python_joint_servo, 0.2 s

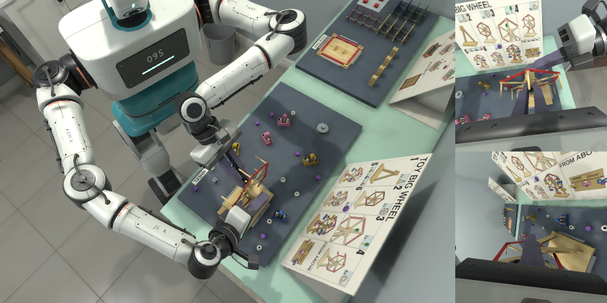R joints 86 16 -99 43 -24 74 -2, 570 27 187, -21 84 -50, 12 -48 -87, 0. L joints 104 9 -96 102 -111 94 107, 504 9 218, 56 14 -82, 25 -97 0, 12. Torso joints 363. Base. Camera 744 -178 972, -39 24 -89, 60 80 -5
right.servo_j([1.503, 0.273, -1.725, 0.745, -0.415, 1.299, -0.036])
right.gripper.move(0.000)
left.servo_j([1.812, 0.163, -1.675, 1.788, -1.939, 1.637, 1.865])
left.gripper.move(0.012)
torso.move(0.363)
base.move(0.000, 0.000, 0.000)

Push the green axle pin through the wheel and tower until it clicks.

right.servo_j([1.502, 0.271, -1.725, 0.738, -0.414, 1.303, -0.037])
left.servo_j([1.801, 0.163, -1.683, 1.787, -1.947, 1.625, 1.866])
left.gripper.move(0.000)
